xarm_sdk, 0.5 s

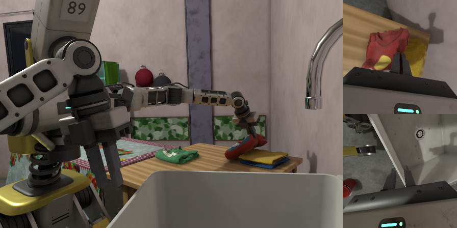R 394 -161 233, 12 12 -99, 97 18 14, 22. L 345 798 123, 19 50 -85, 98 -15 13, 4. Base. Camera 749 -485 400, -56 82 -12, 83 55 -5
right.set_servo_cartesian([394.2, -161.2, 233.3, 171.9, -5.2, 101.1])
right.set_gripper_position(169)
left.set_servo_cartesian([345.4, 798.2, 123.5, 171.3, -30.9, 85.8])
left.set_gripper_position(32)
base.move(0.0, 0.0, 0.0)

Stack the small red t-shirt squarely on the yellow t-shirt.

right.set_servo_cartesian([394.1, -161.3, 233.3, 171.9, -5.3, 101.1])
left.set_servo_cartesian([354.1, 796.6, 124.6, 170.3, -30.7, 86.3])
left.set_gripper_position(19)
